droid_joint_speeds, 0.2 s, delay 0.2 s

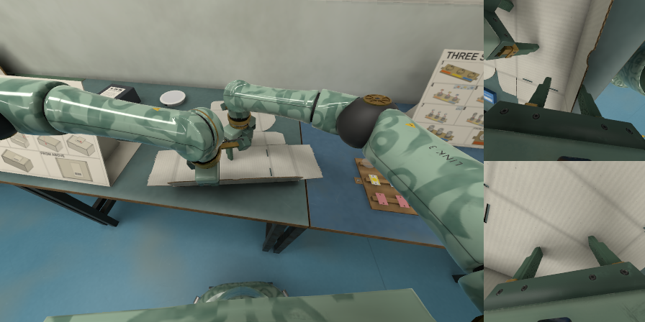R joints 93 6 -95 62 115 -97 42, 581 -22 15, 0 0 -100, 70 -71 0, 89. L joints 107 24 -104 120 101 -94 37, 443 57 73, 26 -1 -97, -97 1 -26, 50. Torso joints 242. Base. Camera 180 -5 469, 60 -4 -80, -6 -100 0

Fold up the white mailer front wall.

[0.00, 0.00, 0.00, 0.00, 0.00, 0.00, 0.00, 0.18, -0.15, 0.03, 0.04, -0.38, -0.10, 0.11, -0.44, 0.64, 0.000, 0.000, 0.000, 0.00]
